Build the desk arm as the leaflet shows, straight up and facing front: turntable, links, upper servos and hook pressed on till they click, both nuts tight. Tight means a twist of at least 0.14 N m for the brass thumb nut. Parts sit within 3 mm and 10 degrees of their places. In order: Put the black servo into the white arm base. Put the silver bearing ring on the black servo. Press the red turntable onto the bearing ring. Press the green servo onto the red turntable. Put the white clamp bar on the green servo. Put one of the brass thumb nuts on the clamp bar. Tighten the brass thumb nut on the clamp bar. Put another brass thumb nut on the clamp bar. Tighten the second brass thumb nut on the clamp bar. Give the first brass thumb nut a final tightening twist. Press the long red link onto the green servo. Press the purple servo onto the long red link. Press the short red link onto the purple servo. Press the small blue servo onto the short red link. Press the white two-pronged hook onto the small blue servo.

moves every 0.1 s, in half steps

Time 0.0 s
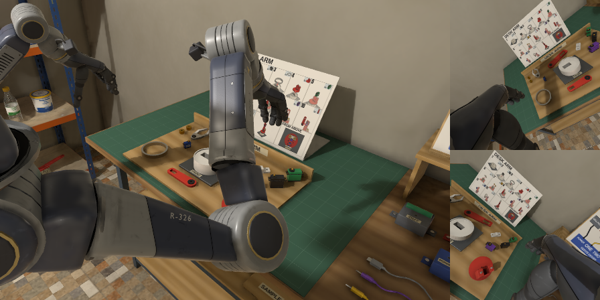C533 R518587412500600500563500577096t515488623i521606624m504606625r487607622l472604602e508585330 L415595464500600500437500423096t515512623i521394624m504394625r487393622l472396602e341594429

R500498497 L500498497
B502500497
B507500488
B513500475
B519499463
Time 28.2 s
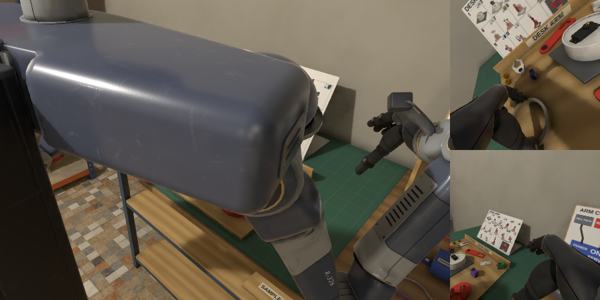C533 R570579384465579550545468583096t515488623i521606624m504606625r487607622l472604602e547617323 L444655495500600501431500427087t515504625i524401626m506402625r490460565l479461559e386612411

Lm500508500r500500497l501500497
Lt500487501m500509500r500500497l501499498
Lr500500497l501499498
Lr500500497l500500498
hold
Lr500499497l500500498
hold
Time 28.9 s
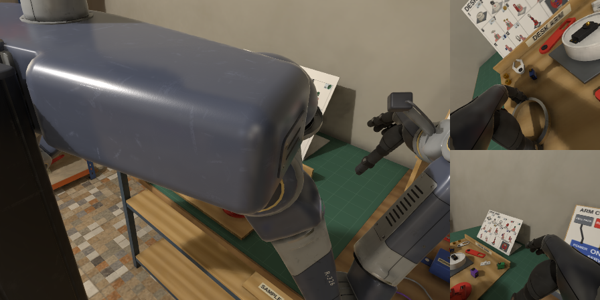C533 R570579384465579550545468583096t515488623i521606624m504606625r487607622l472604602e547617323 L444656495500600501431500427086t515503625i524402626m506402625r490460558l479460553e386612411

hold
Lr499499498l500499498
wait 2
L500492497r500498499l500499499
L500486497e494492508
L498478499
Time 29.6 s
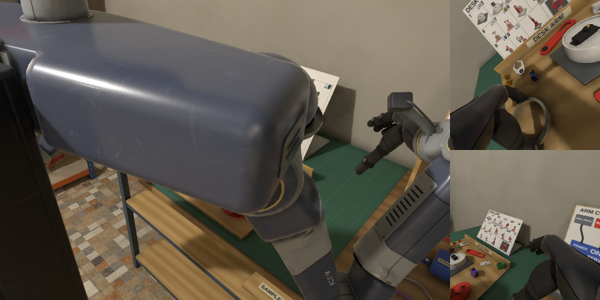C533 R570579384465579550545468583096t515488623i521606624m504606625r487607622l472604602e547617323 L444654495500600501431500427086t515503625i524402626m506402625r490457556l478458550e385611411

L501470498
L512446492498500499500
L528424482
L554432470497500497500
L576454460e517494523
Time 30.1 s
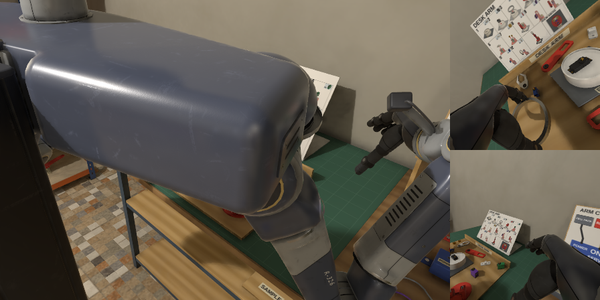C533 R570579384465579550545468583096t515488623i521606624m504606625r487607622l472604602e547617323 L453639491501600499431500427086t515503625i524402626m506402625r490457556l478458550e385609415

L587470456497500497500e525496524
L588476454498500496500e530498523
L590476453497500495500e535498524
L590478453e540496526
L588482454497500497500e545494528
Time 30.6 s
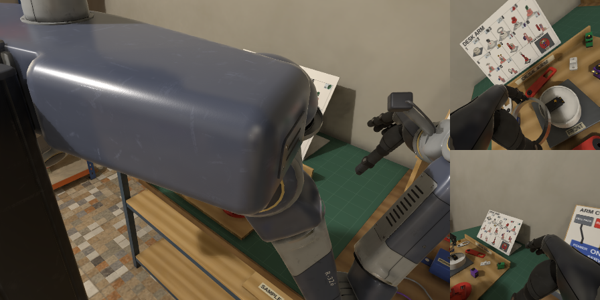C533 R570579384465579550545468583096t515488623i521606624m504606625r487607622l472604602e547617323 L479633478504600497432501427086t515503625i524402626m506402625r490457556l478458550e394608422

L586488455497500495500e546494523
L567508465
L543528477
L520534488
L504530495
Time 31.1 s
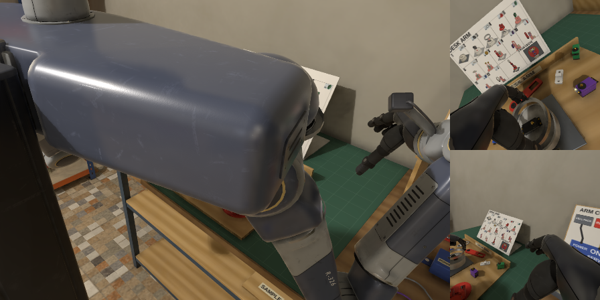C533 R570580384465579550545468583096t515488623i521606624m504606625r487607622l472604602e547617323 L492638471506600495432501427086t515503625i524402626m506402625r490457556l478458550e403609423

L497516497
hold
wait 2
L497500500
L497504500
L497508500
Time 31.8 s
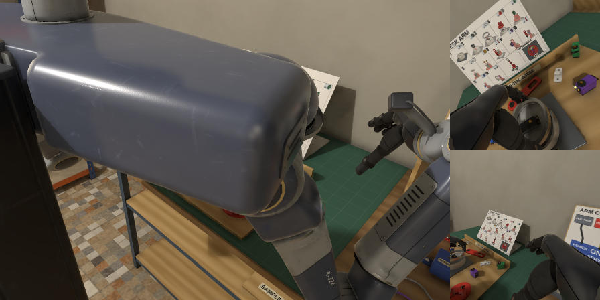C533 R570580384465579550545468583096t515488623i521606624m504606625r487607622l472604602e547617323 L492640471506600496432501427086t515503625i524402626m506402625r490457556l478458550e402610422

L497510500
L497510500500500503500
L497508497
L498506499
L497506500
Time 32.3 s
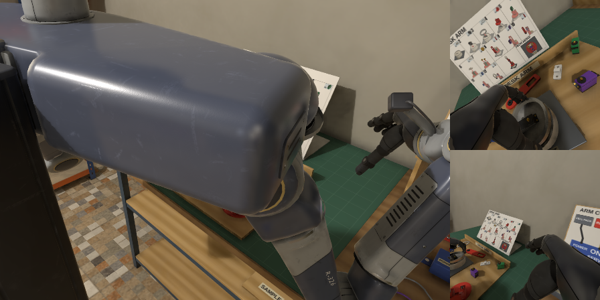C533 R570580384465579550545468583096t515488623i521606624m504606625r487607622l472604602e547617323 L492643472505600496432500427086t515503625i524402626m506402625r490457556l478458550e403611421

L494502500
L493500502
L496500502502500501500
L498500499503500503500
L500500497506500505500t500488501i499506501m500509501
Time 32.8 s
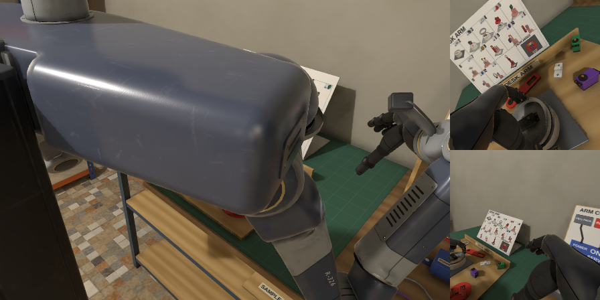C533 R570580384465579550545468583096t515488623i521606624m504606625r487607622l472604602e547617323 L491643472504600497432500427086t515503625i524402626m507403625r490457556l478458550e403611421

L501502496508500506500
L501502496506500505500
L501500496505500504500
hold
hold
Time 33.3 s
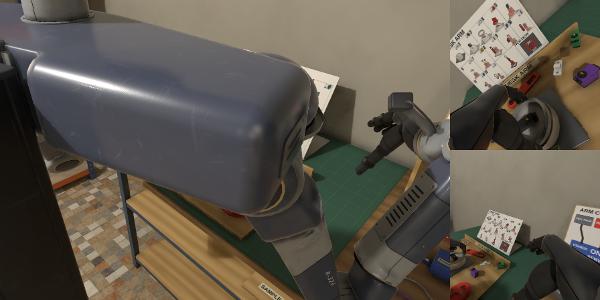C533 R570580384465579550545468583096t515488623i521606624m504606625r487607622l472604602e547617323 L492644472499600502432501427086t515504625i524403626m507403626r490457556l478458550e404611421

hold
L498500499t500493501i499503500m500504500
Lt500499500i500501500m500501500
Lt500501500i500498500m500499500
Lt500502500i500498500m500497500
